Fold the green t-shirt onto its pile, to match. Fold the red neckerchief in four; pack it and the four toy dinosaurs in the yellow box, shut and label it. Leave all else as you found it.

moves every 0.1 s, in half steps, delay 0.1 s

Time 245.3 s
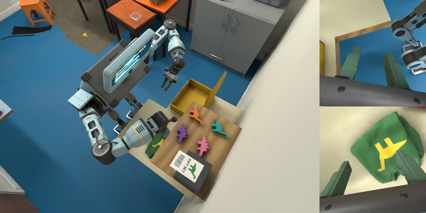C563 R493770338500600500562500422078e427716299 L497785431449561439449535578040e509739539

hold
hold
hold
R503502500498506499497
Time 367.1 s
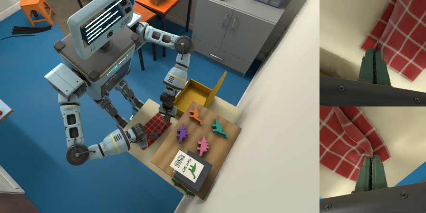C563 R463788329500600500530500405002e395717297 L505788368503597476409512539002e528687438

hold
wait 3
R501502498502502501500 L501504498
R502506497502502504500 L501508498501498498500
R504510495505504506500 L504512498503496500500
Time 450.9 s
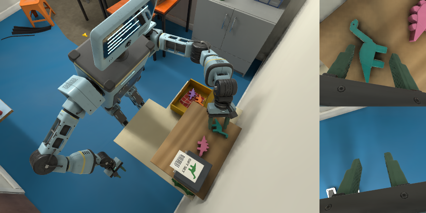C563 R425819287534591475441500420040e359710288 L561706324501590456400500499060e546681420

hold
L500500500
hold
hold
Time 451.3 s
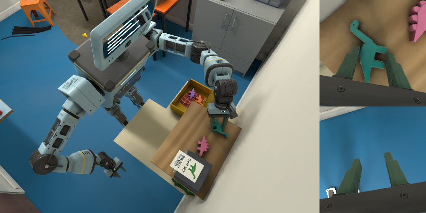C563 R425819287534591475441500420040e359710288 L561707324501590456400500499044e546681420

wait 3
L500490500
L500480503
L498470509
L497466513
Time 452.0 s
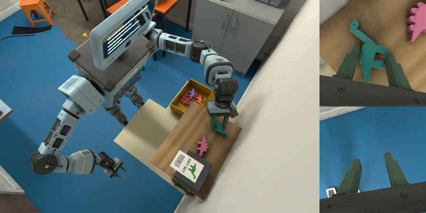C563 R425819287534591475441500420040e359710288 L561702325501590456400500499044e546679420

L493468522
L486476535
L473480555
L459482572
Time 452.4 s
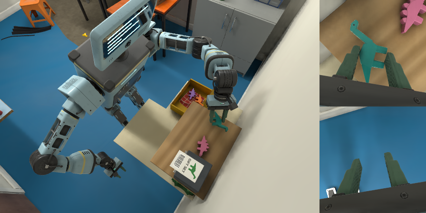C563 R425819287534591475441500419040e359710288 L557697332501590456400500499044e549677427

L452486584
L450490590e525496582
L454496591e520500579
L460500588502504501500e515504572
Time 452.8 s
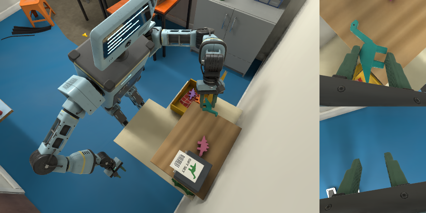C563 R425819287534591475441500419040e359710288 L547694351501589455400501498044e555678445

L465510587504506501500e512510573
L469516589504508501500e510516576
L473524588502508501500
L481530584502508501500
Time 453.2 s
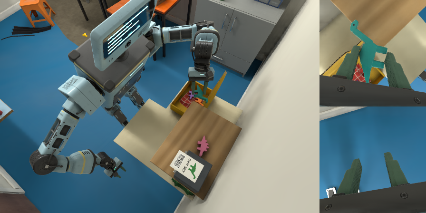C563 R425819287534591475441500420040e359710288 L540697370499590457400501503044e557681462

L491536574504508501500
L501544561504508501500
L510558553504506501500
L515572549504504501500
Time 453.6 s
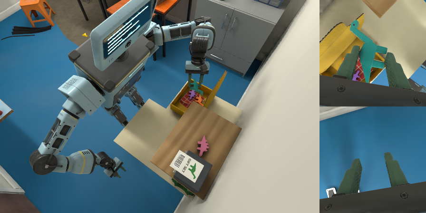C563 R425819287534591475441500420040e359710288 L540707384497591459400500509044e556687477

L517586543504504501500
L518596539506502499500
L514598531506502499500e484530546
L511594521
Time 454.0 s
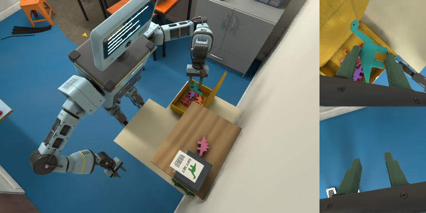C563 R425819287534591475441500420040e359710288 L543728393496593463401500511044e553695488

L512594514
L510596510
L509594507
L509594505
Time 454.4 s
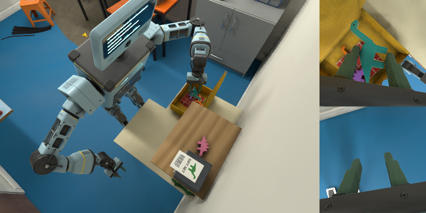C563 R425819287534591475441500419040e359710288 L545749396496593463401500512044e550703493

L509590502
L507586501
L506580499e497522498
L505576496
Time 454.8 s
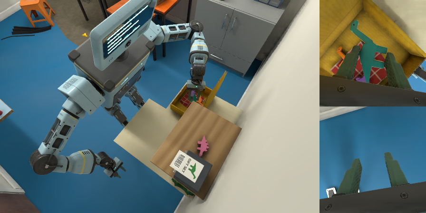C563 R425819287534591475441500420040e359710288 L547768396496593463401500512044e549709493

L505570496
L504568498
L505554496
L504536498
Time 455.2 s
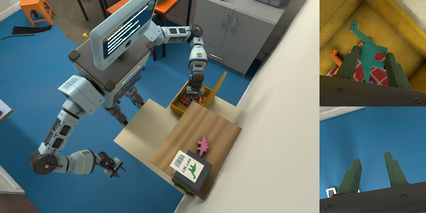C563 R425819287534591475441500420040e359710288 L548782395496593463401500512044e548715491

L503518500
hold
hold
hold
L500504500
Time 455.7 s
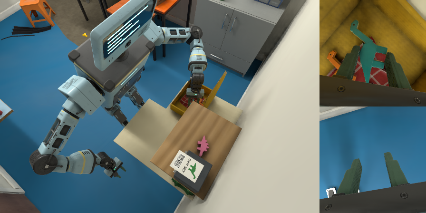C563 R425819287534591475441500420040e359710288 L548785395496593463401500512044e548716491

L502508501
L502514501
L503518500
L504522501
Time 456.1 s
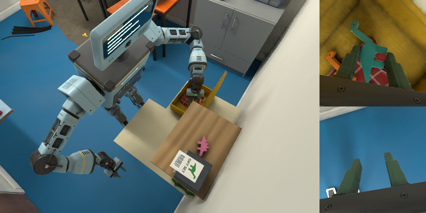C563 R425819287534591475441500420040e359710288 L549788395496593463401500512044e547717490

L504520501
L504516501
L503510500500500500514
L502506501499500502509
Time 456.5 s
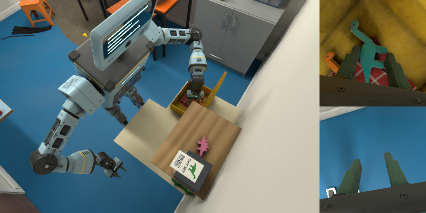C563 R425819287534591475441500420040e359710288 L549791396496593463401500512052e547718490

hold
hold
hold
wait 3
L499492502
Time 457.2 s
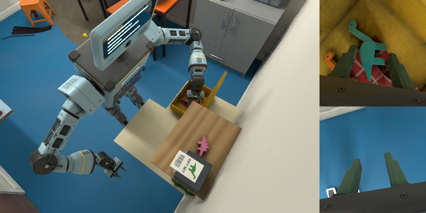C563 R425819287534591475441500420040e359710288 L549792396495593463401500512053e547718490

L498484503
L498470503
L496460505
L496450505
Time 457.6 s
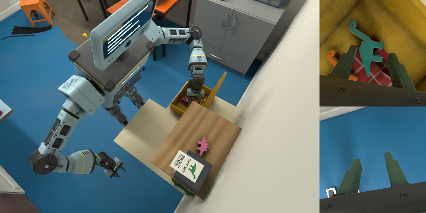C563 R425819287534591475441500420040e359710288 L549785396495593463401500512053e547716492

L496444505501500498505e505470509
L493432502
L490422500
L487412497
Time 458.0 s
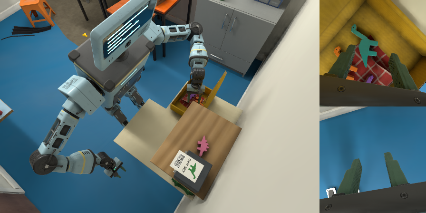C563 R425819287534591475441500420040e359710288 L548771397496593463401500511058e548710494

L486404495
L486400492
L487400490
L488404486e514464478
